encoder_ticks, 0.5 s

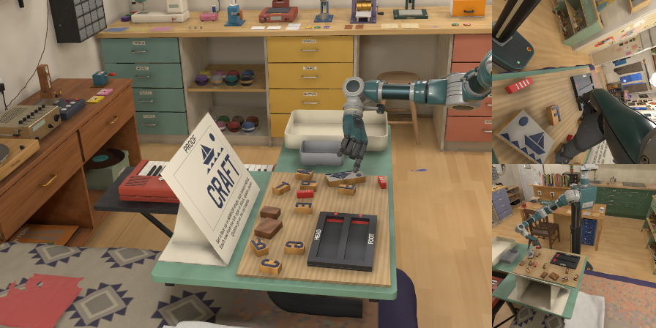R joints -44 44 62 73 100 -93 -135, 173 -610 966, 39 -14 -91, 30 95 -2, 72, tips 15 -12 123, 15 106 124, 6 44 74, -10 40 66, -22 39 59. Torso joints 851. Base. Camera 1283 646 1762, -46 -78 -43, -84 53 -6
1552,2546,2754,2882,3181,985,513,72,15,-12,123,15,106,124,6,44,74,-10,40,66,-22,39,59,851,0,0,2048

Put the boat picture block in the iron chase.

1513,2555,2789,2838,3233,991,514,72,15,-12,123,15,106,124,6,43,75,-10,40,66,-22,39,59,851,0,0,2048
